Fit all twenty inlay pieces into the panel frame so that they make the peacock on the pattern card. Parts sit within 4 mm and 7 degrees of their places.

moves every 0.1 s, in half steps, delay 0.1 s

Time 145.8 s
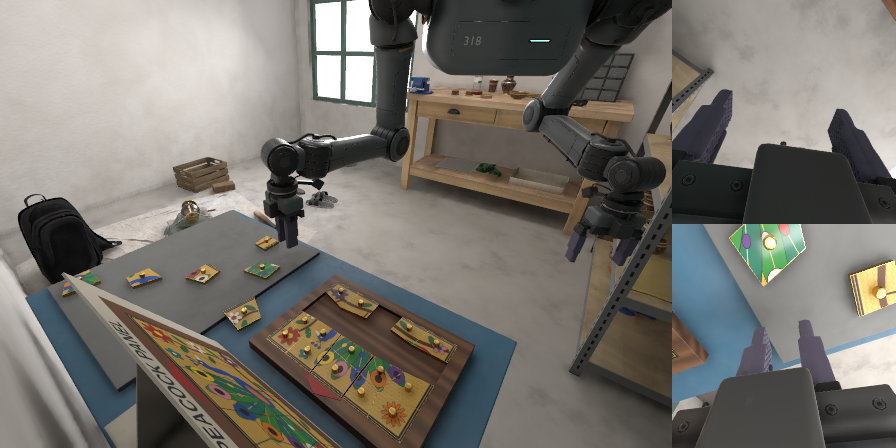C530 R468611418501600500439501579029e537563475 L656616408500600500401500513094e654549497

R432502562501536503500
R448506549502532501500
R465508532500524500500
R484506515500512500500
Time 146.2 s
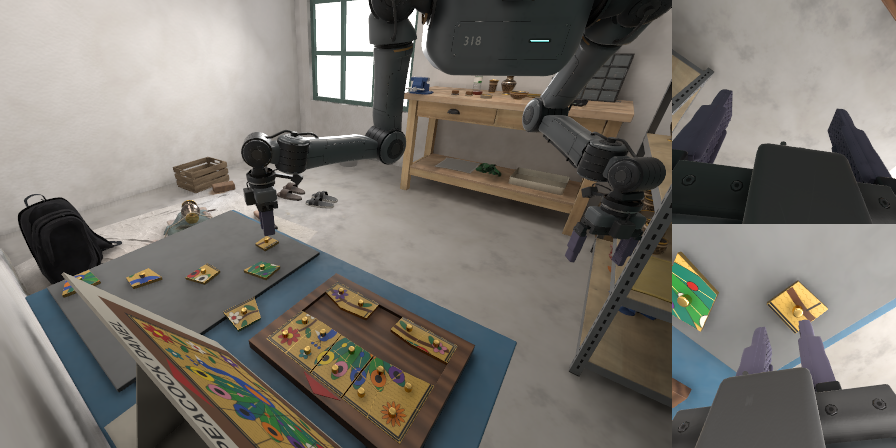C530 R454611432500600500462500593029e534564472 L655617408500600500401500513094e654549497

R496502505
hold
hold
R500512500
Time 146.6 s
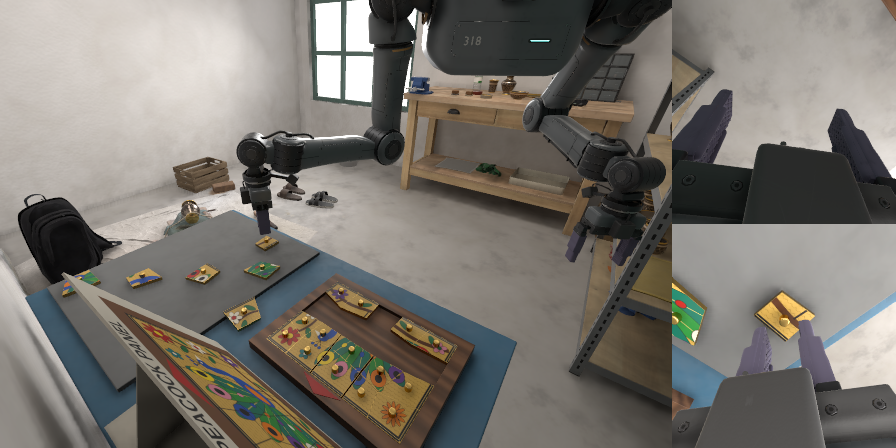C530 R452612434500600500467500595029e533564471 L655616408500600500401500513094e654549497

R502524501
R503534499
R503536499
R502530501
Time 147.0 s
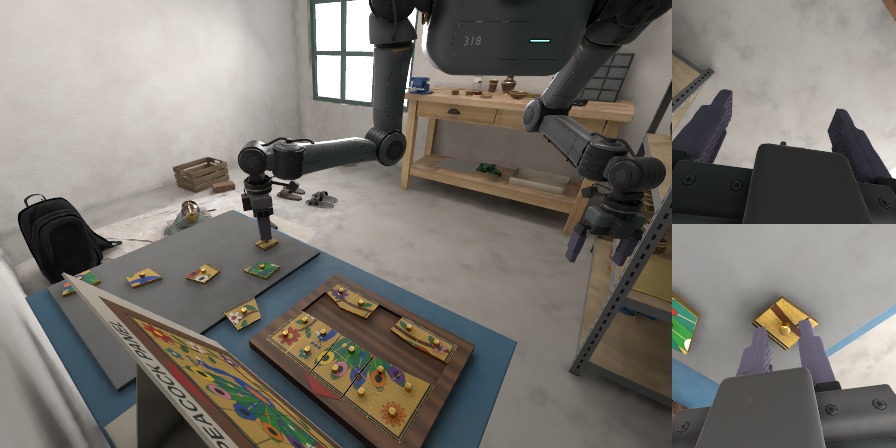C530 R452618434500600500467500594029e534564470 L656616408500600500401500513094e655549497

R499520502
R500510500
hold
R500500500
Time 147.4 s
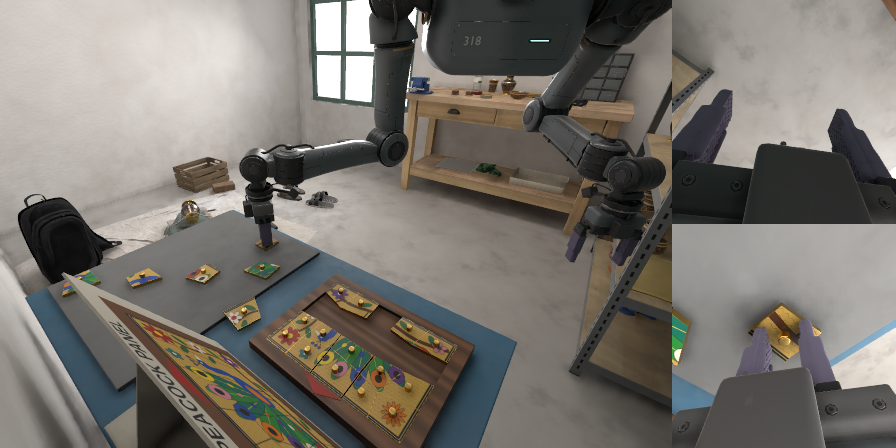C530 R452622434500600500467500594029e535564468 L655616408500600500401500513094e655549497

R500500500500500500471
hold
hold
hold
hold
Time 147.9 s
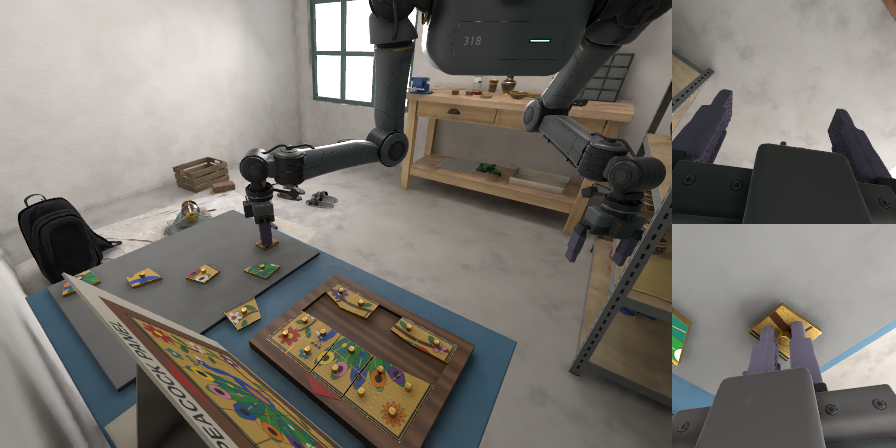C530 R452622434500600500467500594012e535564468 L655616408500600500401500513094e654549497

hold
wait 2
R500482500
R503464497
R520458482500492500500
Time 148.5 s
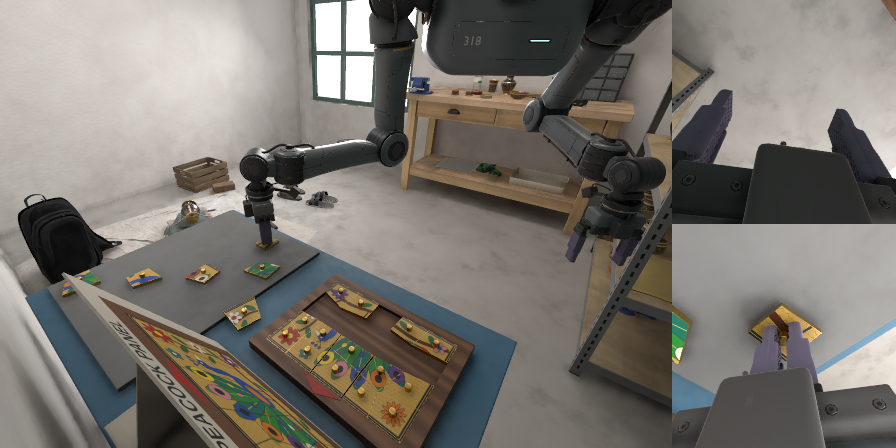C530 R452620434500600500467500594011e535564469 L656616407500600500401500513094e654549497

R539464463500482500500
R554476452500472500500
R560486448500466500500
R560492443500466500500
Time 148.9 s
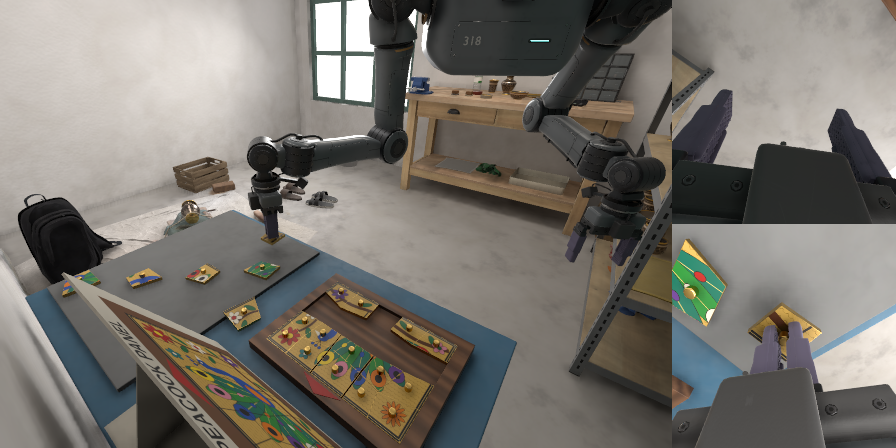C530 R460612427500600500455500589011e536563474 L655616407500600500401500513094e655549497

R560498443500466500500
R560500443501464498500
R561500444499464497500
R561500444498464499500
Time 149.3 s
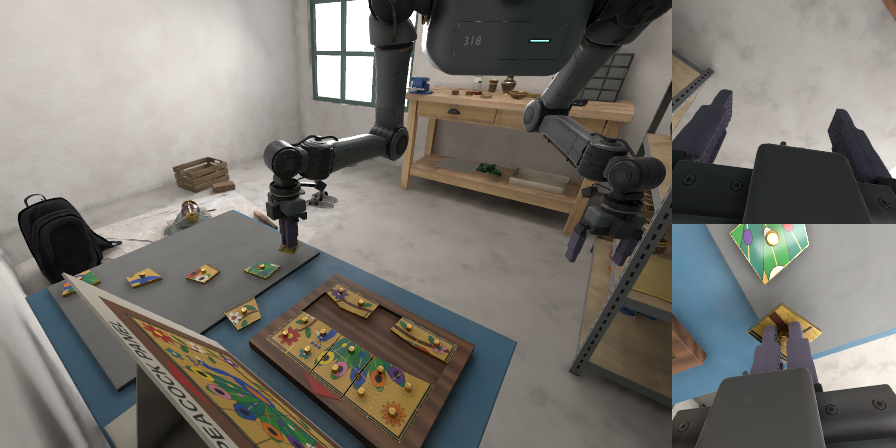C530 R473612415500600501433499574011e537563478 L655616408500600500401500513094e655549497

R561500444498464499500
R559498445500466500500
R560498443500466500500
R560500443499464497500
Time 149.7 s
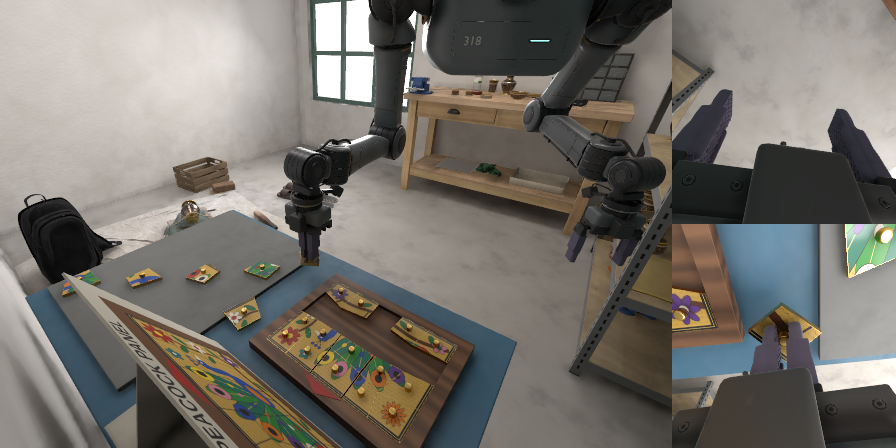C530 R487612402499600501415499553011e535563478 L656616408500600500401500513094e655549497

R560500443499464497500
R561500444500466500500
R561500444500466500500
R560500443500464500500
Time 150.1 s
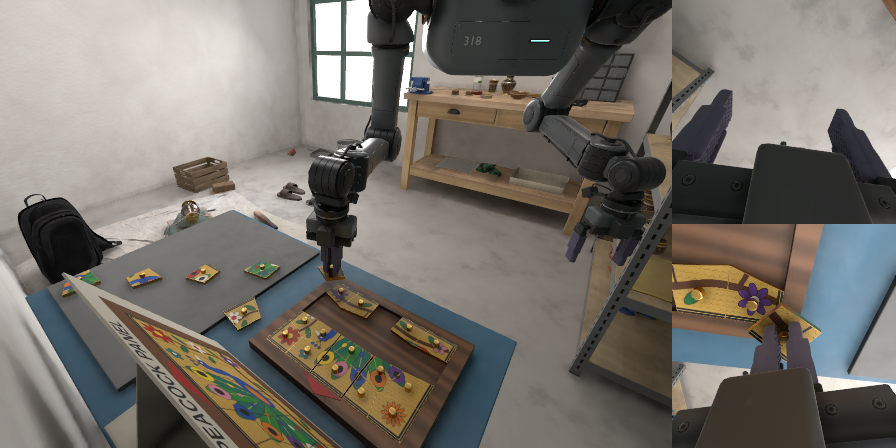C530 R500612389500600500404500528011e532564473 L656616407500600500401500513094e655549497

R560498443498464499500
R561500444499466497500
R561502446501466498500
R556504448500464500500
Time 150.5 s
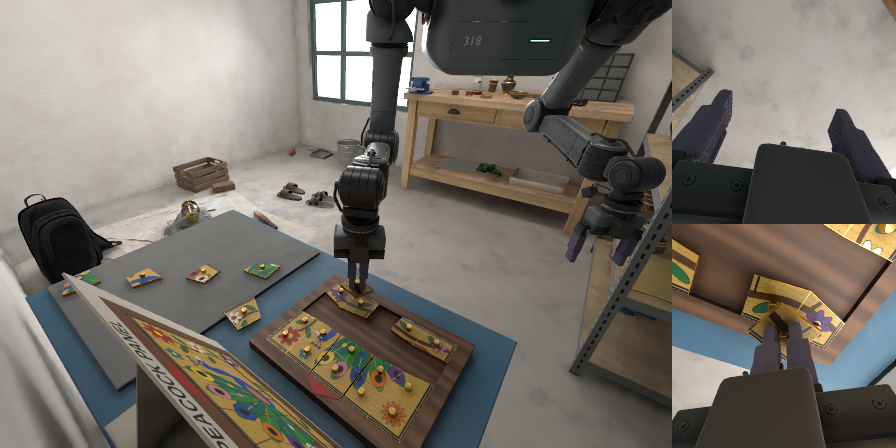C530 R514612376500600500400500501011e531564465 L655616408500600500401500513094e655549497

R546508455500466500500
R533512469498472499500
R521516482498478499500
R510510491500488500500
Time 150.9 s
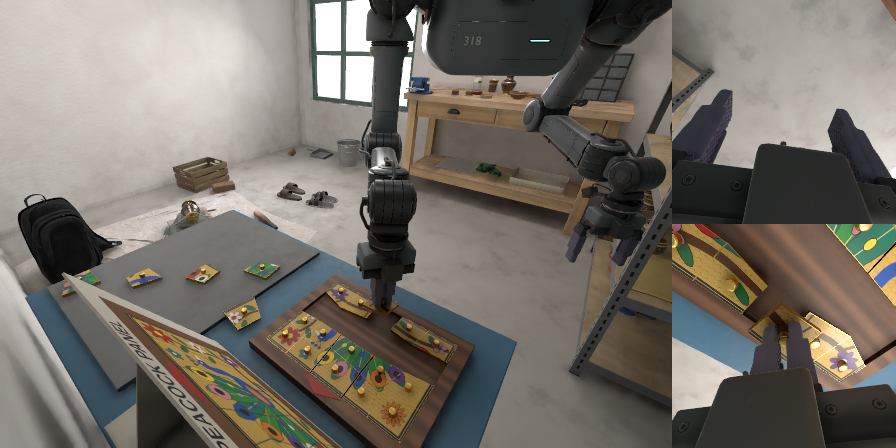C530 R524614367500600500403500476011e531564457 L656616407500600500401500513094e655549497

R503502497500496500500
hold
R499500502
R499502502
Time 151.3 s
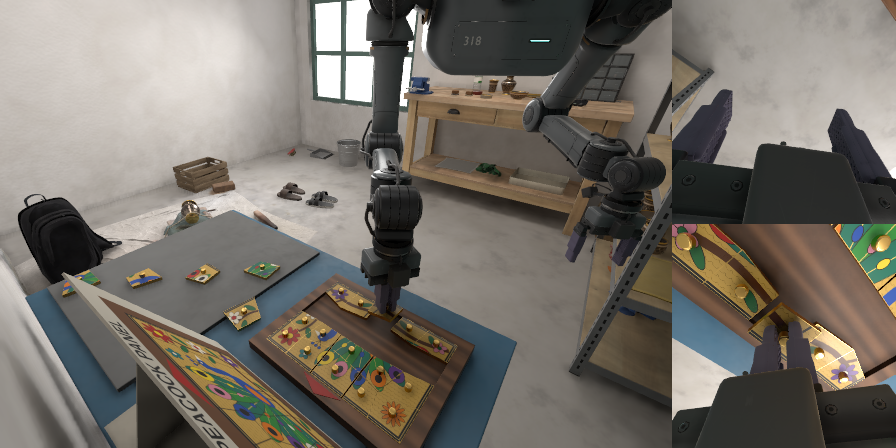C530 R525615365500600500405500470011e531564456 L655616407500600500401500513094e654549497

R499508502501500498500
R497516501501498498500
R500520500
R500520500
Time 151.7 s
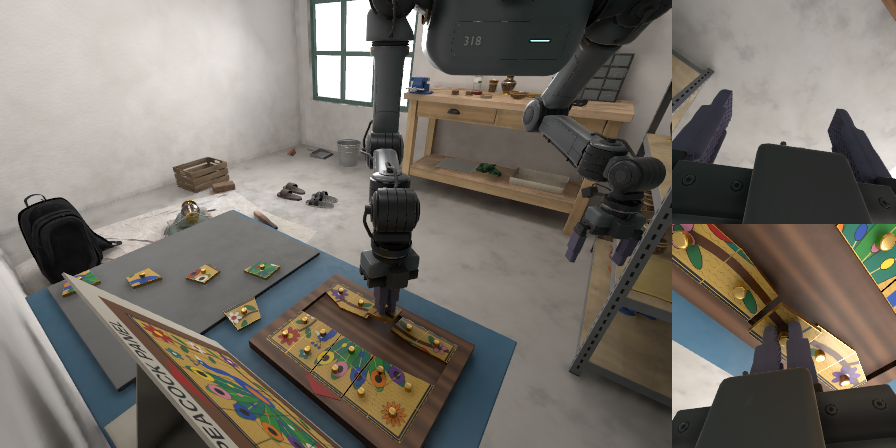C530 R525617366501600500405501470011e532564456 L655616407500600500401500513094e654549497

R501516503
R500512504500500500518
R501506503
hold
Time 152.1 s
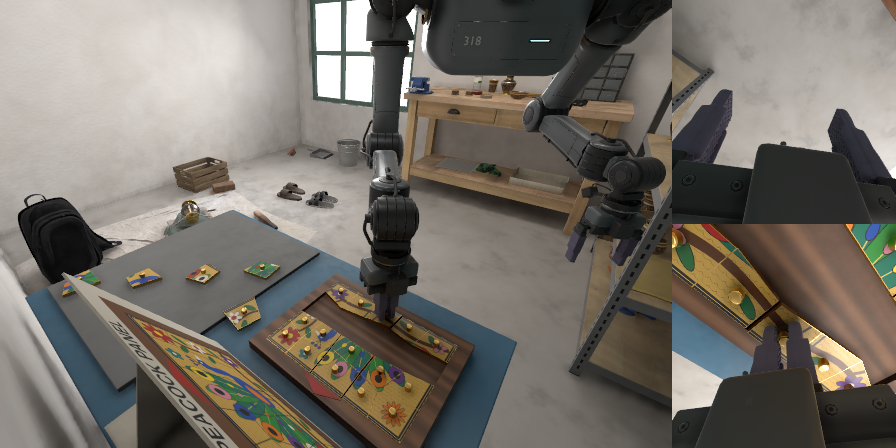C530 R525621366501600500405501470011e531564456 L655616408500600500401500513094e654549497

R502500501
hold
hold
hold
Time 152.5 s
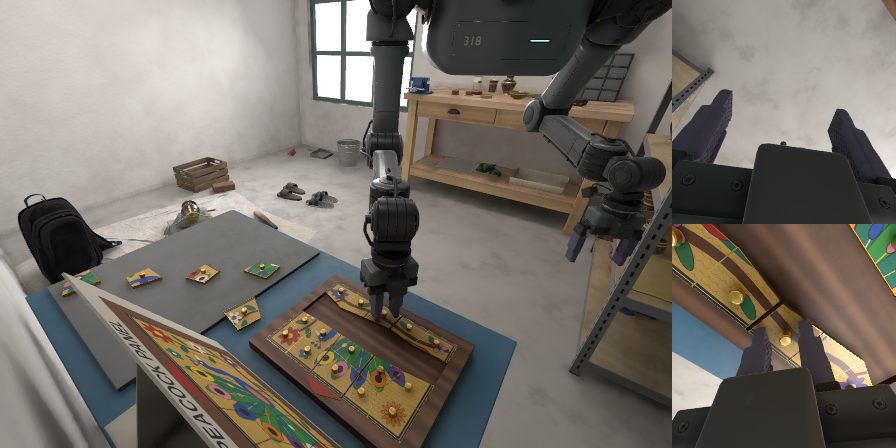C530 R526621366501600500405501469029e531564457 L655616408500600500401500513094e654549497

hold
R495476502
R483454504
R452456514500492500500
R421466524502482501500
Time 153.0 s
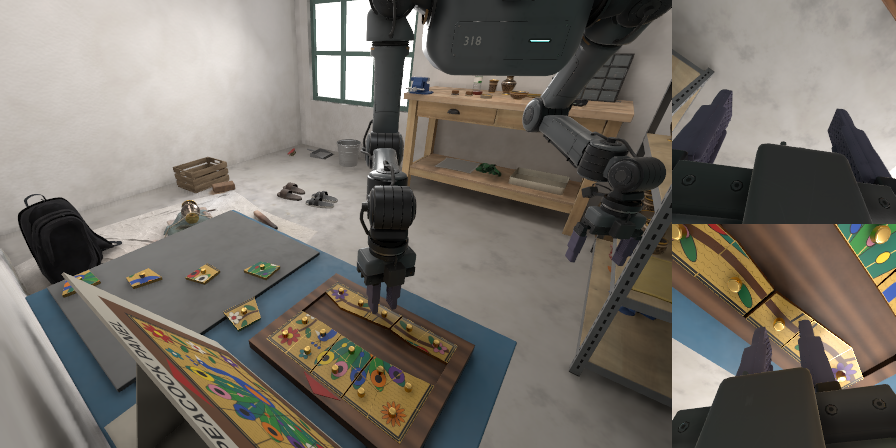C530 R523615367501600500405501468029e532564457 L656616407500600500401500513094e654549497

R405480531502474501500
R401492531500468500500
R401498531500466500500
R401500531500468500500
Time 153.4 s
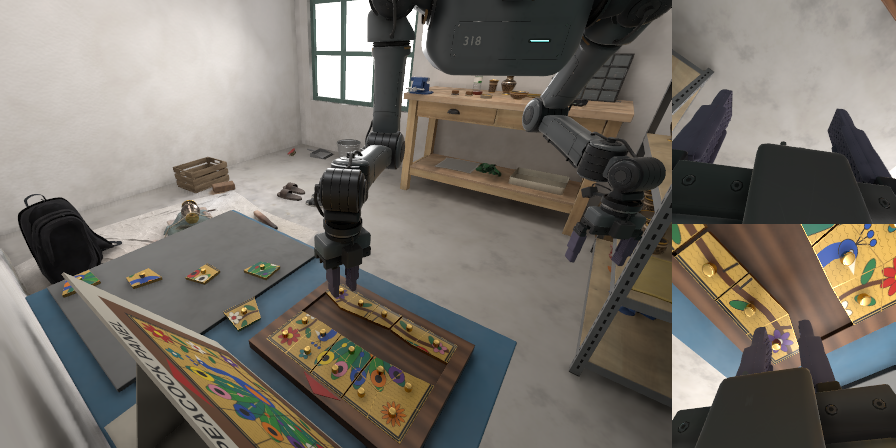C530 R502611374501600500414501449029e533564458 L655616408500600500401500513094e654549497

R399500531500468500500
R399500531499466502500
R401500531499466502500
R401500531500466500500
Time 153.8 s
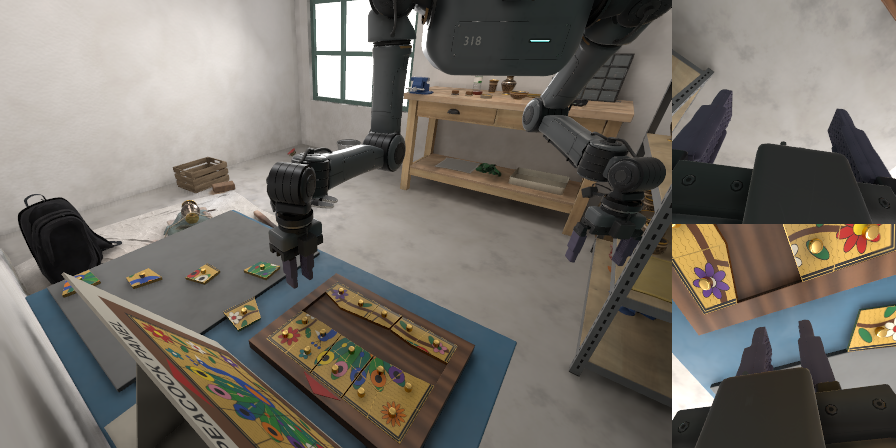C530 R479611381500600500430500429029e531564455 L655616407500600500401500513094e654549497

R399500531500466500500
R399498531501468503500
R401498531501468503500
R399498531499466502500
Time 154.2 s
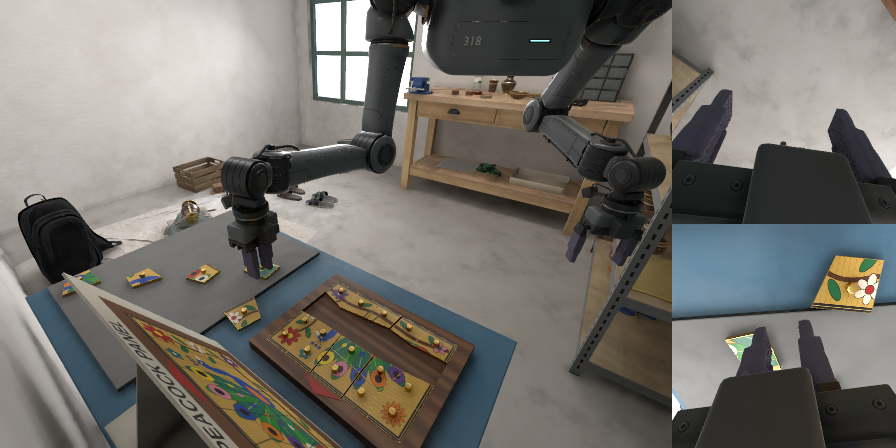C530 R457611389500600501450501413029e523562449 L655616407500600500401500513094e654549497

R399500531500466500500
R401500531500468500500
R406498529499468502500
R413500527499468502500
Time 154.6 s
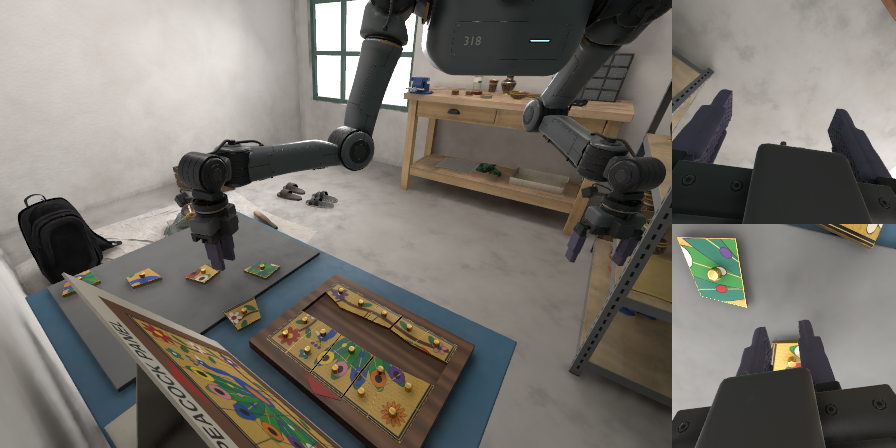C530 R435611396500600500474500403029e509559445 L655616407500600500401500513094e654549497

R432504522500472500500
R454506515500480500500
R478506507500488500500
hold
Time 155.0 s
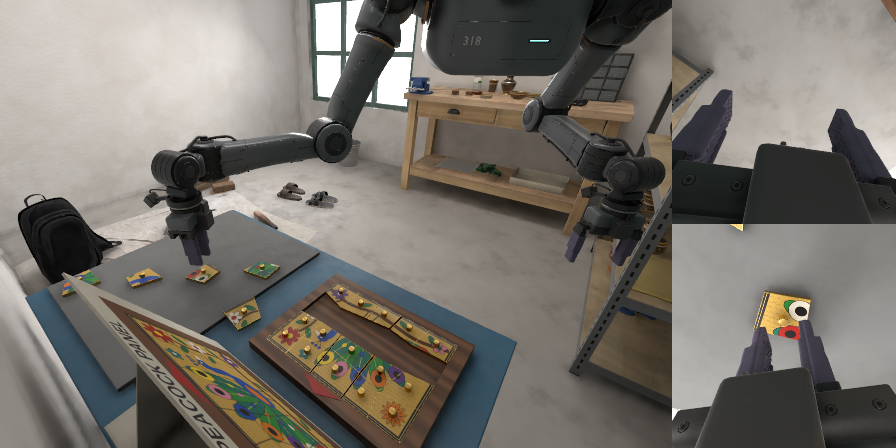C530 R421612400500600501493501400029e496554445 L655617407500600500401500513094e654549497

hold
hold
R500512500
R500526500
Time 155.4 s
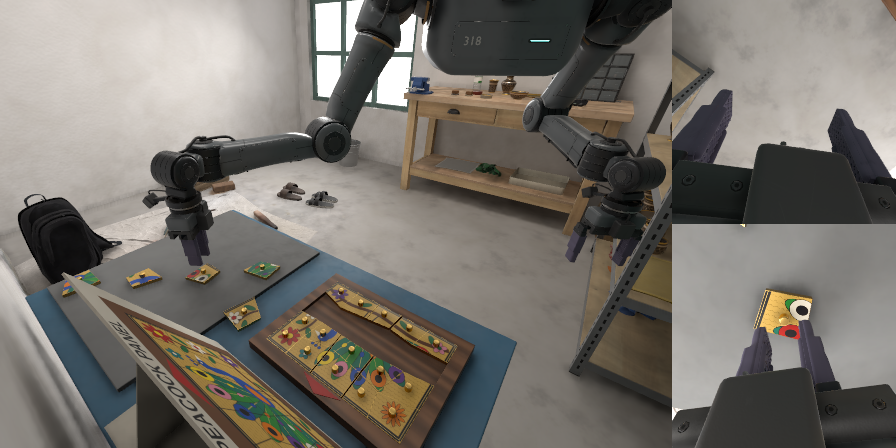C530 R421612400500600501494501400029e495554445 L655616407500600500401500513094e654549497

R502534501
R502534501
R500528500497500501500
R500520500
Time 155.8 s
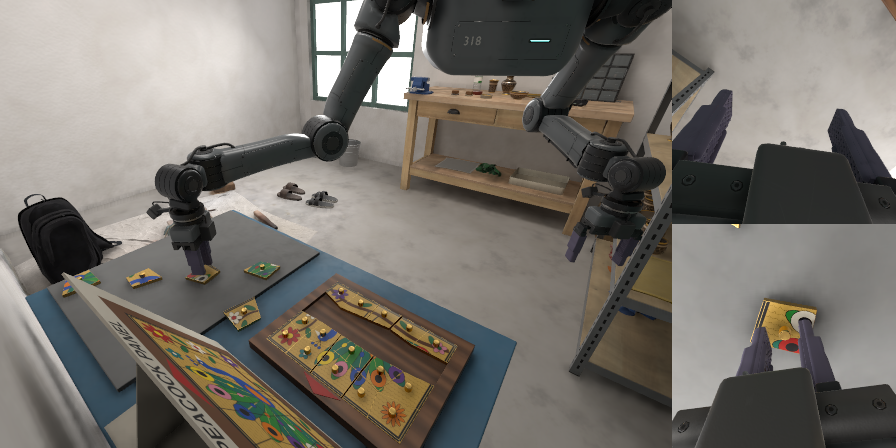C530 R422620400500600501494501400029e493553448 L655616408500600500401500513094e654549497

R500510500
hold
hold
R500500500500500500471
hold
